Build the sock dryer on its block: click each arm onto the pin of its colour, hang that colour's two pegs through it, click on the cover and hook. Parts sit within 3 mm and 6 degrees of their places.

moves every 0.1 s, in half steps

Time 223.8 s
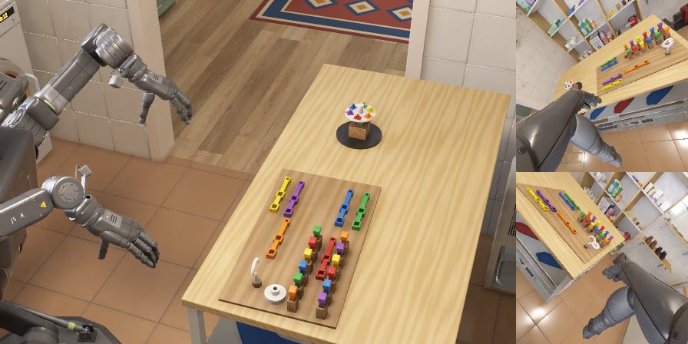C539 R417786539500600500600500496096t515488623i521606624m504606625r487607622l472604602e333737488 L429769645500600500400500504096t515512623i521394624m504394625r487393622l472396602e379752715

R498498500 L498498500
R496494501 L496494501
R496482501e493480505 L496484501e508502497
R496468501500500498500e489462508 L494468501500500498500e511496494
R496454503e486442512 L494454501e511484492
R494448501e488438512 L494446503e507474491
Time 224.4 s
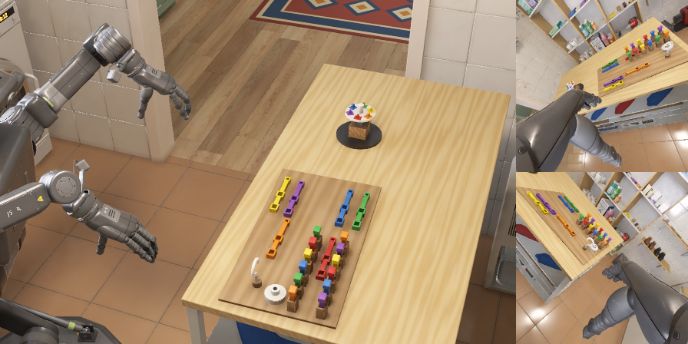C539 R417781539501600500600499496096t515488623i521606624m504606625r487607622l472604602e331731489 L428764645501600500400501504096t515512623i521394624m504394625r487393622l472396602e380751714

R496438501e488434514 L496438501e508468487
R498442500e491438510 L498442500e504466487
R498448500e493440509 L500450500e501464492
R500454500e495444507 L500456502e499464494
R500450500e493444507 L500452500e499464492
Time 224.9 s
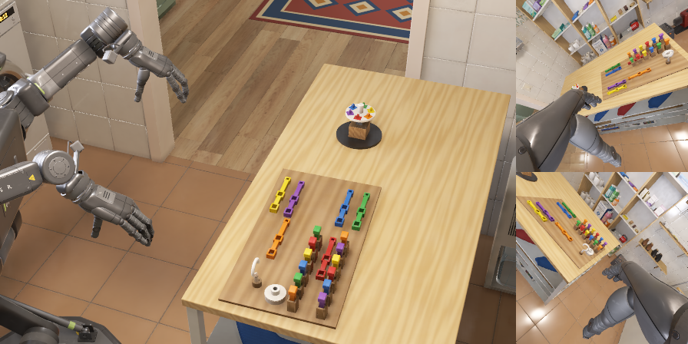C539 R416768539501600500600499496096t515488623i521606624m504606625r487607622l472604602e329717492 L428751645500600500400500504096t515512623i521394624m504394625r487393622l472396602e381743711

R500454502e495446507 L498452500e499464492
R498454502e495448507 L500454500e501466492
R500456500e497450505 L500456502e501466494
R500454500e497448505 L500454502e501464494
R500454500e499448504 L500454500e501464494
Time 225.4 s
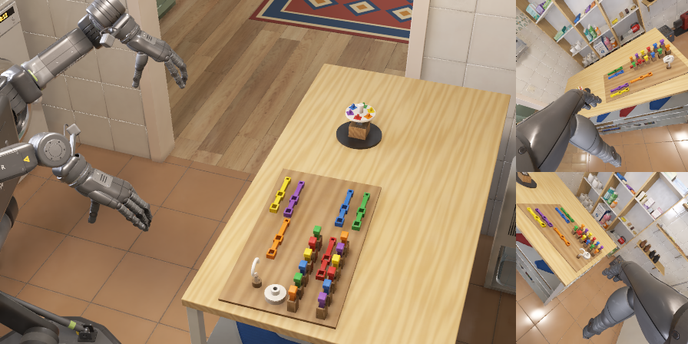C539 R417757539501600500600499496096t515488623i521606624m504606625r487607622l472604602e328704493 L428741645500600500400500504096t515512623i521394624m504394625r487393622l472396602e381734710

R500454502e499446504 L500454500e501464494
R500452502e499448504 L500454500e503464493
R500452500e499448504 L500454502e503466493
R500452500e499450504 L500452502e505466491
R500454500e501450504 L500456502e507468491
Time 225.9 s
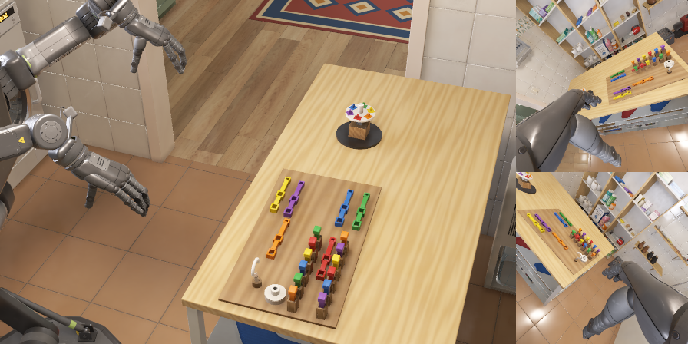C539 R417746539500600500600500496096t515488623i521606624m504606625r487607622l472604602e328692494 L428730645500600500400500504096t515512623i521394624m504394625r487393622l472396602e382726708

R500458502e502452502 L500458500e509472490
R498466502e504452501 L500466500e509476492
R498476502e502466502 L498476500500500502500e509488492
R498488500500500502500e502484502 Le509500492
hold
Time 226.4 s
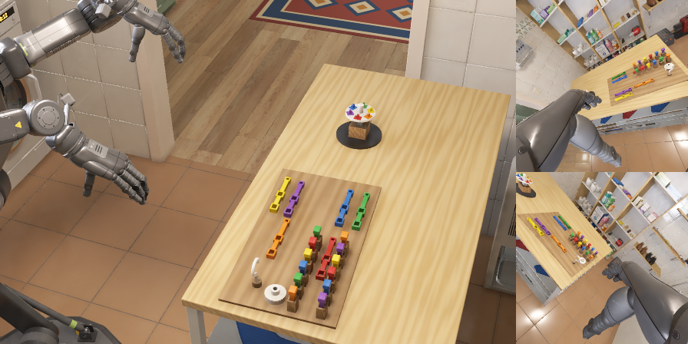C539 R417740539500600500600500496096t515488623i521606624m504606625r487607622l472604602e328683495 L429723645500600500400500504096t515512623i521394624m504394625r487393622l472396602e384722706

hold
L498496500
hold
hold
B501502498
B503507495
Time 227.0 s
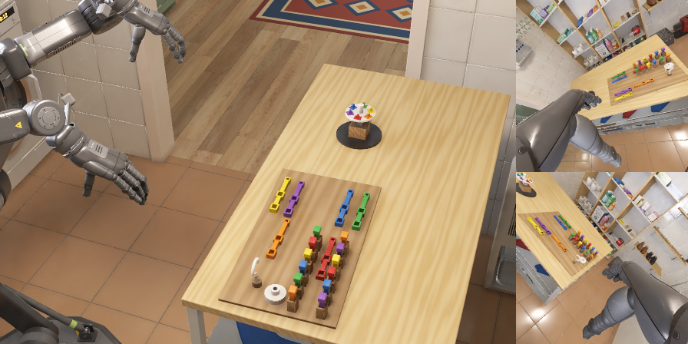C539 R417740539500600500600500496096t515488623i521606624m504606625r487607622l472604602e328683495 L429723645500600500400500504096t515512623i521394624m504394625r487393622l472396602e384722706

B505514490
B508521485
B510527479
B513534475
B515539471
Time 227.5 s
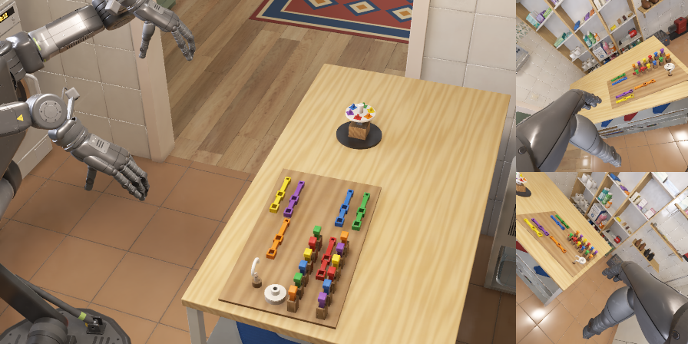C539 R417740544500600500600500490096t515488623i521606624m504606625r487607622l472604602e326683505 L435723649500600500400500510096t515512623i521394624m504394625r487393622l472396602e395722713

B518544467
B520549462
B522554459
B524558456
B526561453
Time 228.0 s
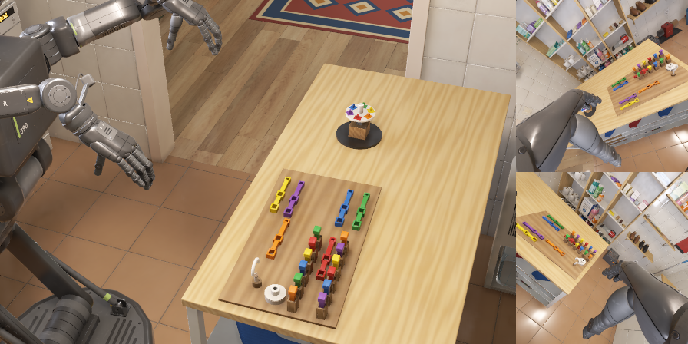C539 R420740554500600500598500478096t515488623i521606624m504606625r487607622l472604602e325683529 L450723656500600500402500522096t515512623i521394624m504394625r487393622l472396602e421722725

B527564451
B528567449
B528568449
B529569448
B529569448
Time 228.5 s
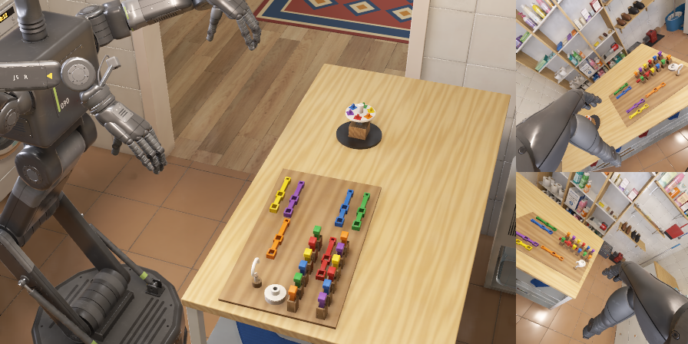C539 R426740570500600500591500459096t515488623i521606624m504606625r487607622l472604602e327683561 L476723664500600500409500540096t515512623i521394624m504394625r487393622l472396602e458722737

B529569447
B529568447
B528566449
B527564452
B526562453
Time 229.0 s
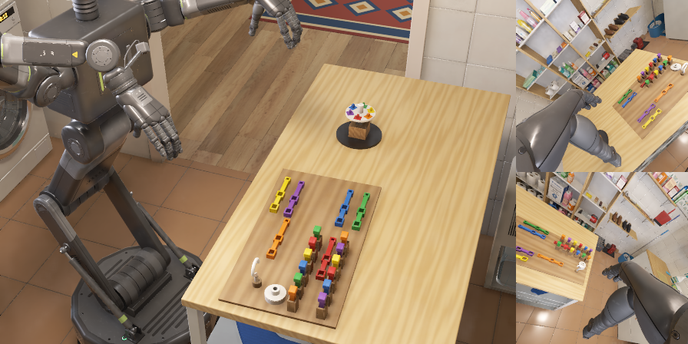C539 R435740583500600500582500443096t515488623i521606624m504606625r487607622l472604602e336683592 L502723666500600500418500557096t515512623i521394624m504394625r487393622l472396602e496722741

B524557456
B522554459
B520550463
B517544467
B515539470
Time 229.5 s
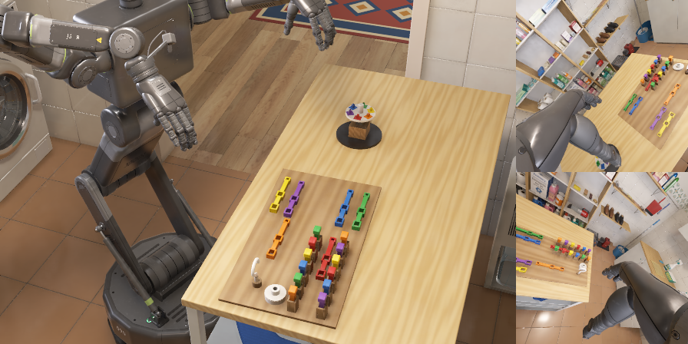C539 R444740592500600500573500432096t515488623i521606624m504606625r487607622l472604602e347683615 L522723665500600500427499568096t515512623i521394624m504394625r487393622l472396602e527722739

B513533475
B511528479
B508521484
B505514489
B503507495
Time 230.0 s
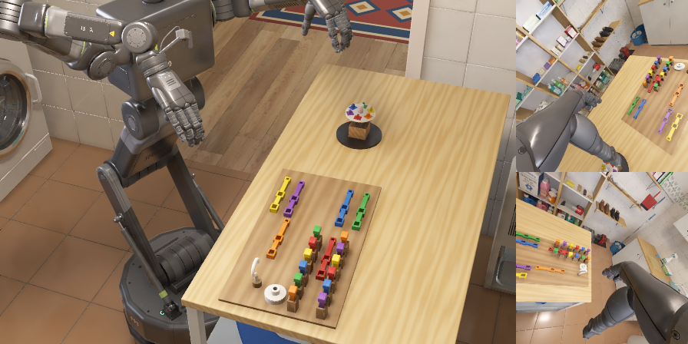C539 R448740595500600500569500427096t515488623i521606624m504606625r487607622l472604602e353683626 L530723663500600500431499573096t515512623i521394624m504394625r487393622l472396602e541722737

hold
hold
hold
hold
hold
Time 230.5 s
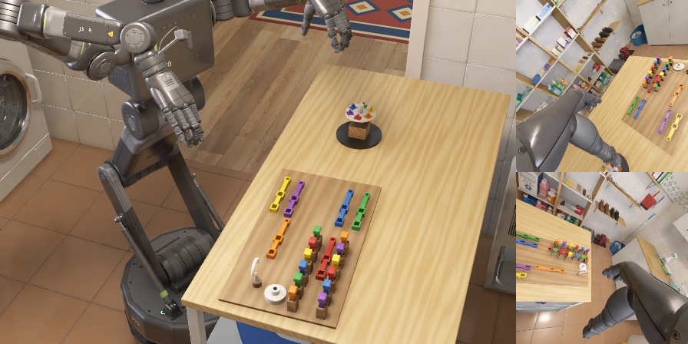C539 R447740595500600500568500427096t515488623i521606624m504606625r487607622l472604602e353683626 L530723662500600500432500573096t515512623i521394624m504394625r487393622l472396602e542722737

hold
Lm500502500
Li498500500m500519499r500511501l500502501
Li496500500m500544485r500542494l502524507
Li495500500m501555462r502563467l506554496
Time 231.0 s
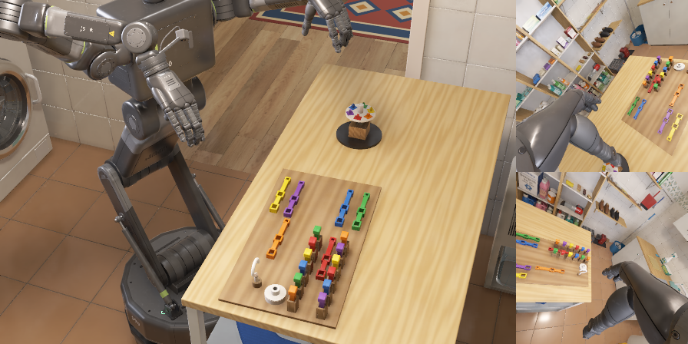C539 R448740595500600500568500427096t515488623i521606624m504606625r487607622l472604602e353683626 L531723662500600500432500573092t515512623i519394624m504416623r487410622l472403605e542722737

Lm502541456r503551448l507561468
Li498500500m502517469r502523457l505538455
Ll501510466
Lm500501494l500499484
Li500501500m500500496r500499495
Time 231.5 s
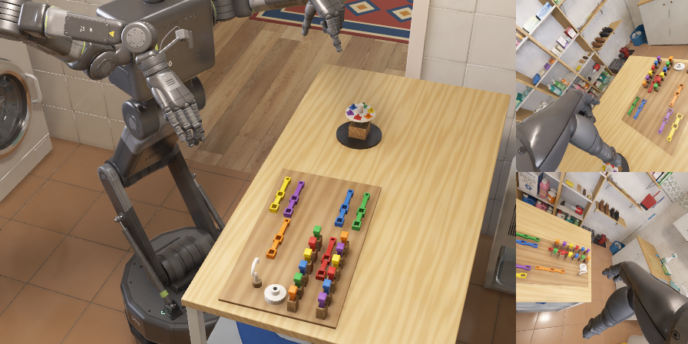C539 R448740595500600500568500427096t515488623i521606624m504606625r487607622l472604602e353683626 L531723662500600500432500573072t515512623i515395624m506456578r490461571l478461565e542722737

L496510501t500494501i500506501l501500496e501500506
L493528497500496500500t500489501i500511501e502498514
L491552493500494500500t500488501i500514501e504498522
L488570490500490500500t500487500i500514500e504498524
L484594486500488500500t500487500i500513500e506506523
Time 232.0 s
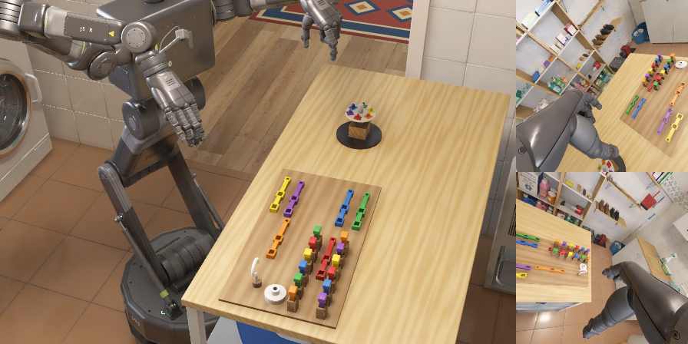C539 R448740595500600500568500427096t515488623i521606624m504606625r487607622l472604602e353683626 L529732661500600501429499571050t515499624i516411625m506456575r490460566l479461559e542722740

L481614483498482500500t500487500i500513500e505520505
L479630481498480500500t500487500i500513500e507542491
L478636479500476500500t500489500i500512500e503552471
L478642477500476500500t500491500i500505500
L476642476500474500500t500492500i500504500
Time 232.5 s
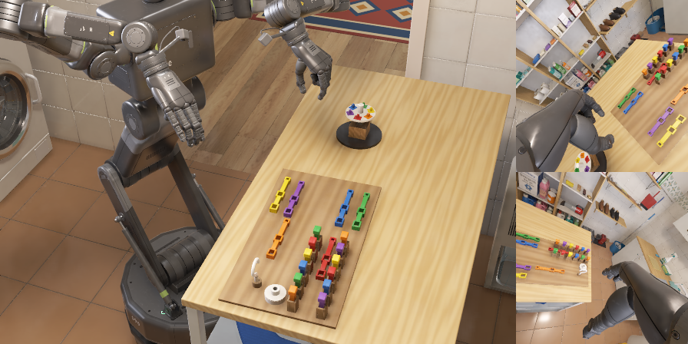C539 R448740595500600500568500427096t515488623i521606624m504606625r487607622l472604602e353683626 L525762656500600500418500558023t515480624i516429625m506456575r490460566l479461559e543731737

L476642478500474500500t500496499i500507499m500500499
L476642480500474500500t502479494i503525492m500500497r500500497l500500498e488568453
L479642481498476500500t500498500i500501500m500501500r501500500l500500501e485566456
L481636483498478498500t501485497i501511497m500500499r500500499l500500499
L486622488500482498500t499509503i498487504m500500501r500500501l500500501
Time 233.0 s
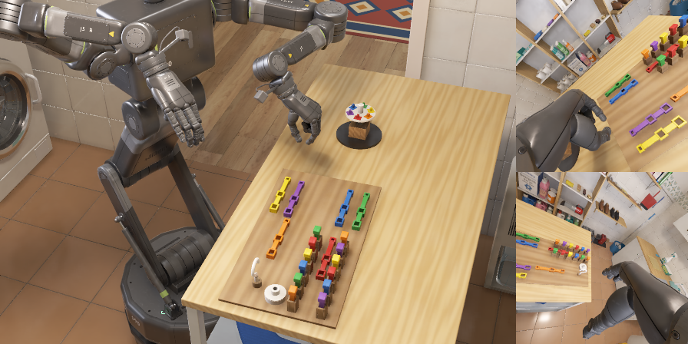C539 R448740595500600500568500427096t515488623i521606624m504606625r487607622l472604602e353683626 L519796651500600500408500540004t516467623i516441623m506457573r490460565l479461559e540747727

L488610490500484500500t499507502m500500501
L491594493500488500500r500500501
L493580497498492500500
L498562500e489530492
L500548502e493518497
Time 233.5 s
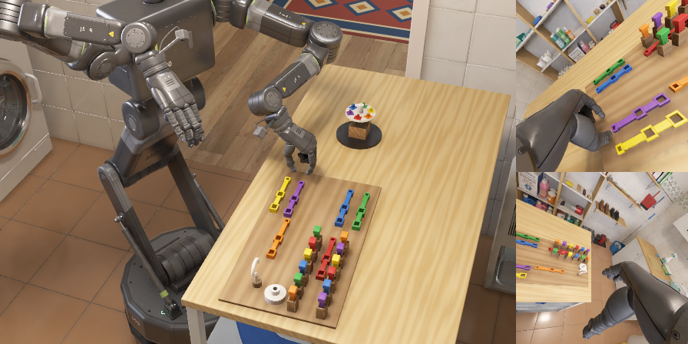C539 R448740595500600500568500427096t515488623i521606624m504606625r487607622l472604602e353683626 L517818649500600500405500532015t515474625i515432625m506457574r490460566l479461559e537760723

L500530502
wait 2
L498498502
hold
L498500502
L501510504
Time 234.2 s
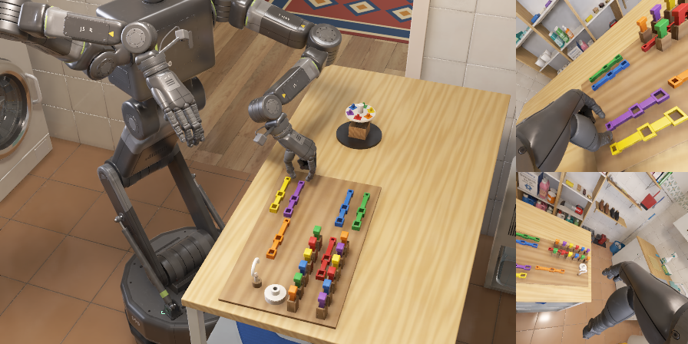C539 R448740595500600500568500427096t515488623i521606624m504606625r487607622l472604602e353683626 L517822648500600500405500532015t515474625i515432625m506457574r490460566l479461559e536761722

L503522506
L503526506
L503522504
L500516502
L498512502
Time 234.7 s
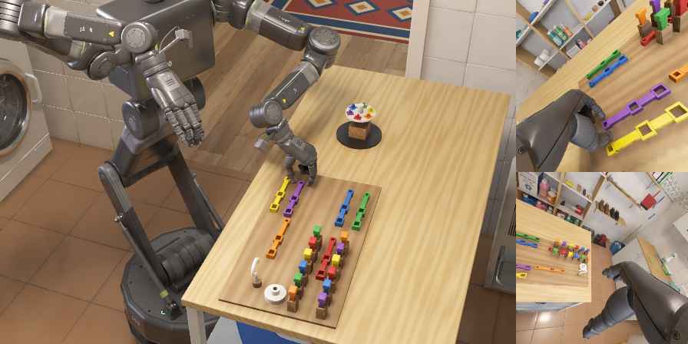C539 R448740595500600500568500427096t515488623i521606624m504606625r487607622l472604602e353683626 L518827649500600500405500532015t515474625i515432625m506457574r490460566l479461559e535764723

L500508502
L500506502
hold
hold
hold
L500496502
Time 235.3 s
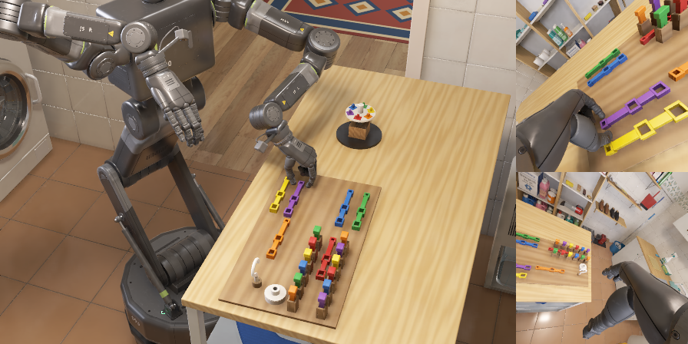C539 R447740595500600500568500427096t515488623i521606624m504606625r487607622l472604602e353683626 L518828649500600500405500532015t515475625i515432625m506457574r490460566l479461559e535764723

L500490502
Li499499500
hold
hold
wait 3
L499496504
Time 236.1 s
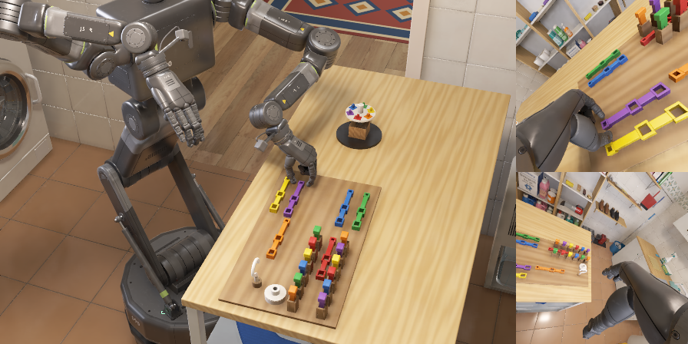C539 R448740595500600500568500427096t515488623i521606624m504606625r487607622l472604602e353683626 L518827649500600500405500532015t515474625i515432625m506457574r490460566l479461559e535764723

hold
hold
hold
L500498500t500496500i500503500
L502500500500500502500t500494500i500505500
Lt500494500i500506500
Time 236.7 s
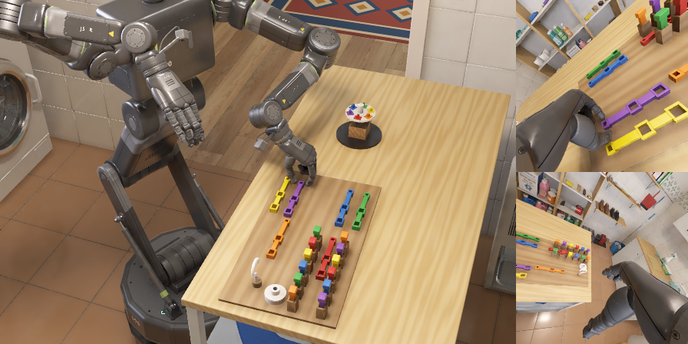C539 R448740595500600500568500427096t515488623i521606624m504606625r487607622l472604602e353683626 L518827649500600500405500532013t515473625i515433626m506457574r490460566l479461559e535764723

Lt500495500i501506500
Lt500495500i501506500
Lt500495500i501506500
Lt500496499i500504499
L498496502t501490496i501510496m500500498r500500498l500500498
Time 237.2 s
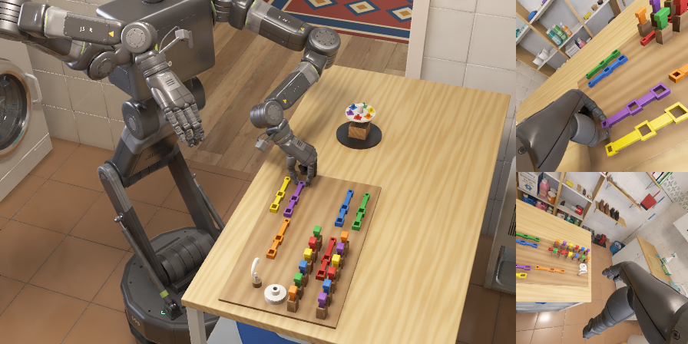C539 R448740595500600500568500427096t515488623i521606624m504606625r487607622l472604602e353683626 L518827649499600500405499532004t515467625i516439626m506457574r490460566l479461559e535764723

L501480504t502484494i503516494m500500497r500500497l501500497
L503462508500502500500t502483494i503517494m500500497
L514446524500510500500t502483494i503517494m500500497r500500497l501499497e521464527
L526442544500520500500m500500497r500500497e534454561
L544442572500534500500m500500497l500500498e542450605
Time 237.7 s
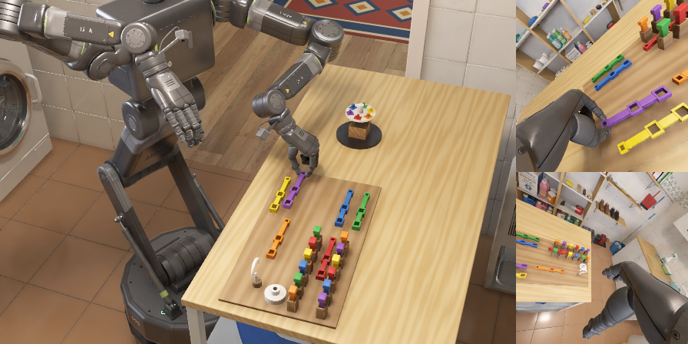C539 R448740595500600500568500427096t515488623i521606624m504606625r487607622l472604602e353683626 L520819652499600500407499537002t515466624i516440626m506456570r490460562l479460555e539758728

L558448594500544500500m500500497r500500497l500500498e540450645
L569450610500556500500e530444684
L572452618500564500500m500500497r500499497l500499498
L572450618500568500500
L572450618500568500500m500500497l500499498
